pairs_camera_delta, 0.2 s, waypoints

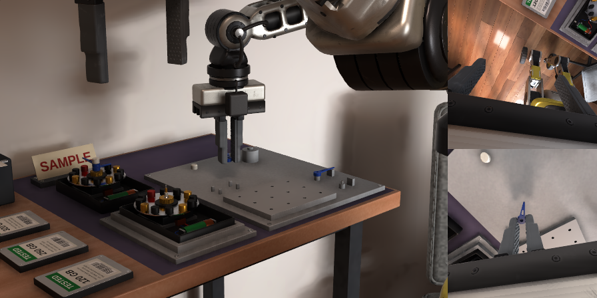R 9 10 1230, 1 96 28, 94 -11 33, 12. L -84 -89 738, 1 96 29, 57 -24 79, 110. Base. Camera 1266, -1 -96 -28

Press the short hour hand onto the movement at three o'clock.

R: position x=-17 y=-3 z=-32 rotation rx=+0.0 ry=+8.7 rz=+2.6 grip=-12 | L: position x=+0 y=+0 z=+0 | base forward=+0 left=+0 turn_left=+0.0
